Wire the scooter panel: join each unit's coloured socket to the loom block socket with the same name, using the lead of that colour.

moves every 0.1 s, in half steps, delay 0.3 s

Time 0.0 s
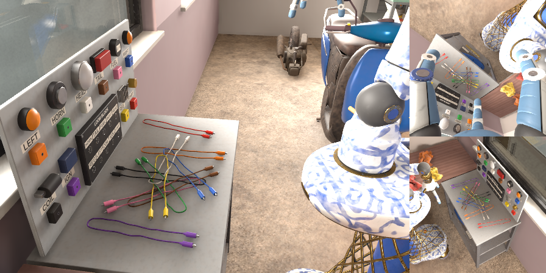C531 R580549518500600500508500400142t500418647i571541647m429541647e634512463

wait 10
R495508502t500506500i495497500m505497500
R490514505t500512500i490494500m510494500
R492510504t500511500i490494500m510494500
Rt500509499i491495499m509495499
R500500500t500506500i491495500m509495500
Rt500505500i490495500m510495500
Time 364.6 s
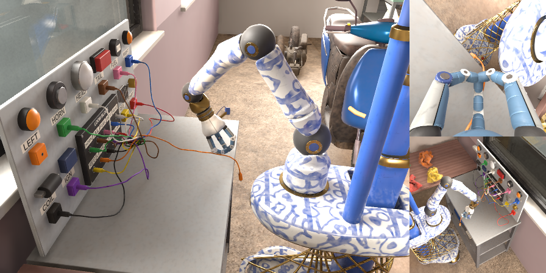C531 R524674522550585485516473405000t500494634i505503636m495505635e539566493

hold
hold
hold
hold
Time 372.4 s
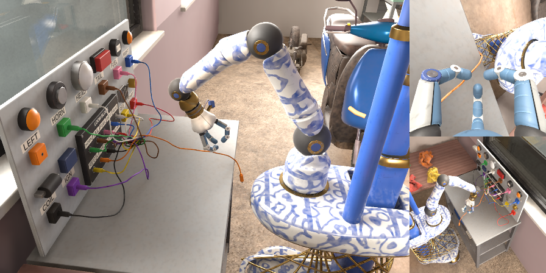C531 R516664517553585503547474416025t500479633i517510633m482510633e543563487

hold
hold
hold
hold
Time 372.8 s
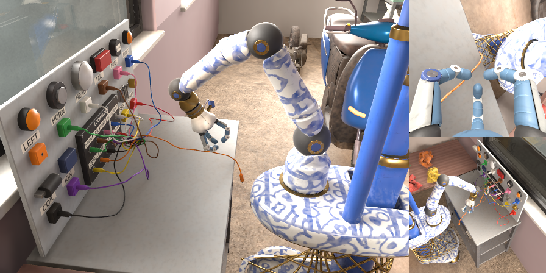C531 R516664517553585503547474416025t500479633i517510633m482510633e543563487

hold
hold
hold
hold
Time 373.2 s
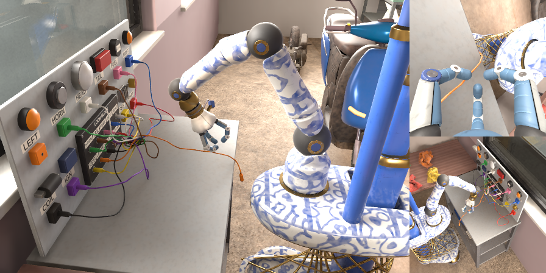C531 R516664517553585503547474416025t500479633i517510633m482510633e543563487

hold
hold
R511510500
R519522500
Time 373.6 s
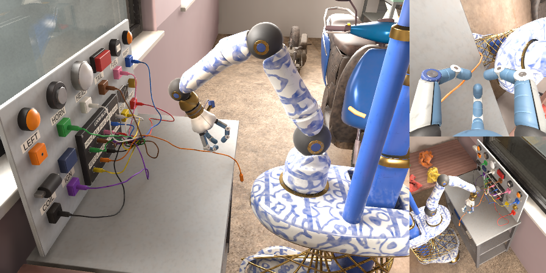C531 R516664517553585503547474416025t500479633i517510633m482510633e543563487

R521536501
R516546502
R510540501
R504526499
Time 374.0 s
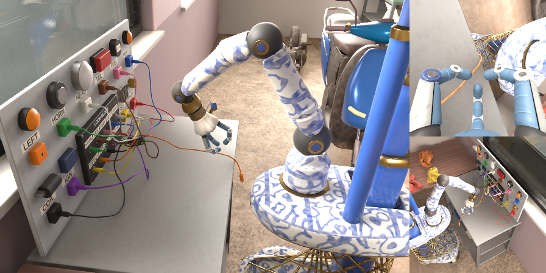C531 R519667517553585503547474416025t500479633i517510633m482510633e543563488

R502512501
R500504500
hold
Rt500504500i497498500m503499500
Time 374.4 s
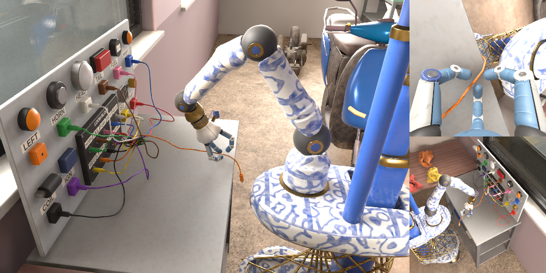C531 R520675517553585503547474416025t500479633i517510633m482510633e539565488

Rt500506500i495497500m504497500
Rm504497500
Rt500504500i495497500m504497500
Rt500504500i495497500m505498500
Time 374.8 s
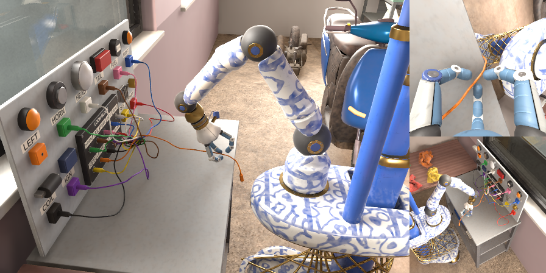C531 R520675517553585503547474416020t500482633i515509633m484509633e539565488

Rt500504500i495497500m505498500
Rt500504500i495497500m505497500
Rt500505500i495497500m505497500
Rt500505500i495497500m505497500
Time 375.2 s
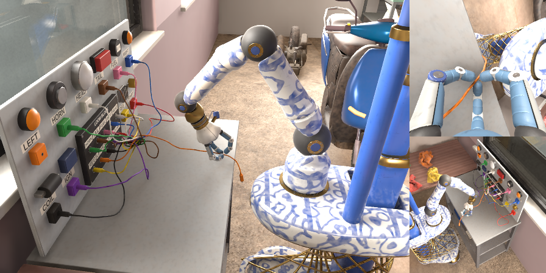C531 R520675517553585503547474416008t500488633i509506633m489506633e539565488

Rt500505499i495497499m505497499
Rt500506499i494496498m504497499
Rt500506496i492495493m508495494
Rt500511492i485492487m514491488
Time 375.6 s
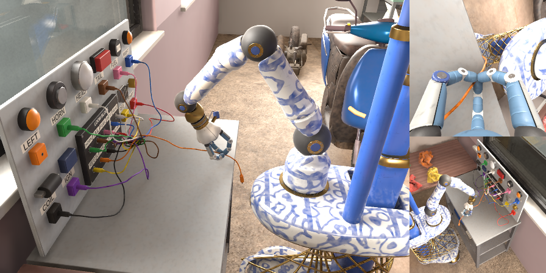C531 R520675517553585503547474416001t500491634i506504635m492505634e539565488

Rt500514488i481489480m519488482
Ri481489482m518489484
hold
Rt500513490
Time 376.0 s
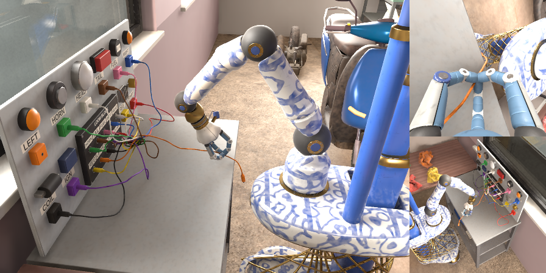C531 R520675517553585503547474416000t500493633i505503635m494504633e539565488

hold
hold
hold
hold
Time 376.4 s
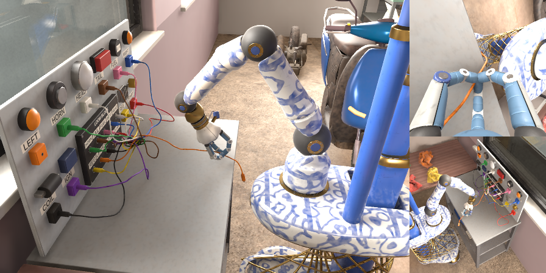C531 R520675517553585503547474416000t500493633i505503635m494504633e539565488

hold
hold
hold
R500498500
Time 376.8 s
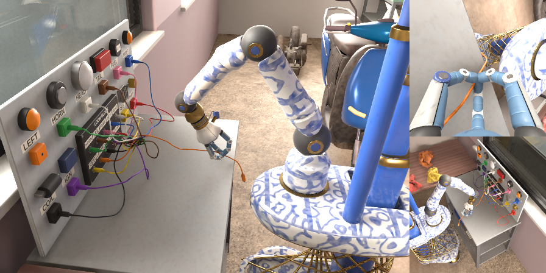C531 R520675517553585503547474416000t500493633i505503635m494504633e539565488

R500492500
R500484500e507496492
R500478500
R500476500
